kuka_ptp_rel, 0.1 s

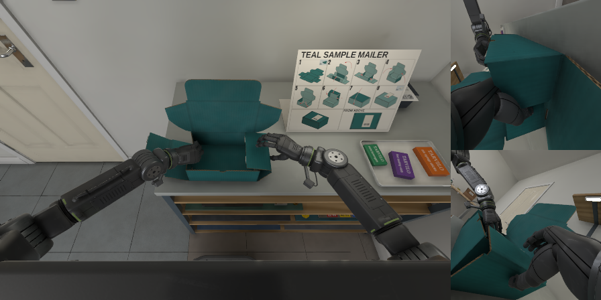R joints 6 37 -23 90 126 -45 -95, 474 -132 89, 33 66 -68, 31 61 73, 56, tips 12 5 105, 18 73 105, 4 75 105, -10 74 103, -23 74 92. L joints 20 44 -53 101 49 -21 -69, 504 112 37, 76 -4 -65, 5 100 -1, 0, tips 14 -38 102, 18 -48 105, 4 -47 104, -11 -45 103, -23 -46 92. Torso joints 850. Base. Head 0 57. Camera 121 -1 646, 54 0 -84, 0 -100 0

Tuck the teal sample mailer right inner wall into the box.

R: PTP_REL {A1 1.11, A2 -0.45, A3 -0.85, A4 -0.66, A5 -0.42, A6 -0.72, A7 0.30}
R: GRIP(23.7)
R: SET_thumb({thumb_x 1.0, thumb_y 11.4, thumb_z -3.2})
R: SET_index({index_x -1.0, index_y -6.9, index_z -1.3})
R: SET_middle({middle_x 0.0, middle_y -2.9, middle_z -1.0})
L: PTP_REL {A1 -0.03, A2 -0.02, A3 0.04, A4 0.01, A5 -0.07, A6 -0.03, A7 0.04}
